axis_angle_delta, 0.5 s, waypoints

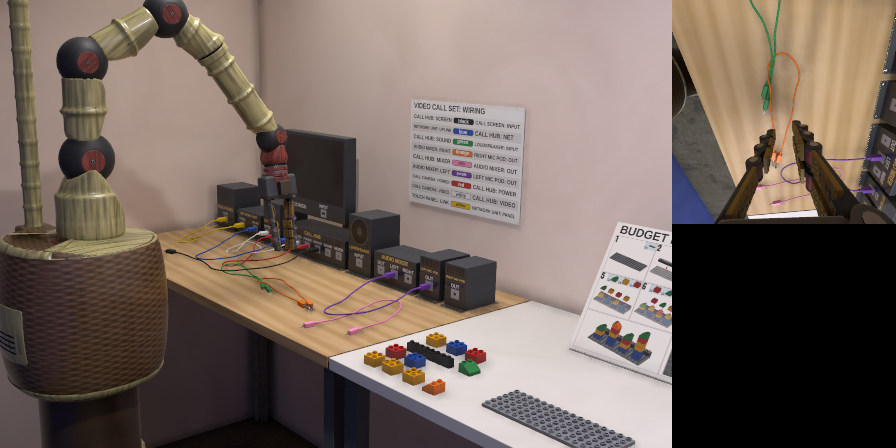R 497 -159 931, -1 -19 -98, 99 -15 1, 27. Base. Camera -850 -1828 1451, 66 72 -21, 74 -68 0

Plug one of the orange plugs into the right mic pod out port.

position: -3.6 3.2 -6.8; rotation: 0.00 0.01 -1.00 18.2
base: 0.0 0.0 0.0
